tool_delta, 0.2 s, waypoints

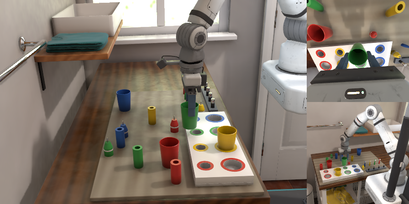R 97 441 963, -1 100 0, -1 0 100, 55. Base. Camera 570, -2 40 92, 100 4 0

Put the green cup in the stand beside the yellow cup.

R444504496500499500497 B500500500
